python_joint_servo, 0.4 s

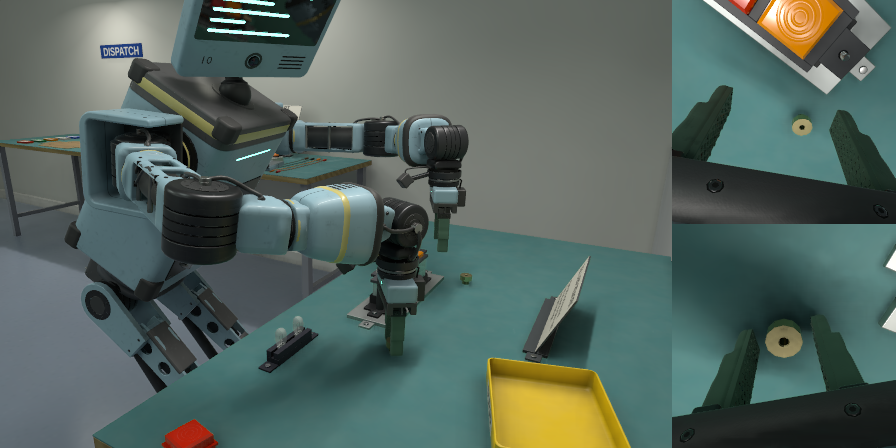R joints 116 45 -94 95 85 -83 -150, 547 -256 21, 0 -1 -100, -35 94 -1, 42. L joints 121 9 -84 69 87 -95 69, 594 30 115, 1 0 -100, -18 98 0, 77. Torso joints 337. Base. Camera 668 -997 442, -28 92 -28, 96 29 0
right.servo_j([2.026, 0.792, -1.637, 1.656, 1.484, -1.451, -2.622])
right.gripper.move(0.042)
left.servo_j([2.116, 0.165, -1.474, 1.200, 1.518, -1.653, 1.212])
left.gripper.move(0.077)
torso.move(0.337)
base.move(0.000, 0.000, 0.000)

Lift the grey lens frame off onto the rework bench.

left.servo_j([2.119, 0.145, -1.483, 1.300, 1.530, -1.652, 0.519])
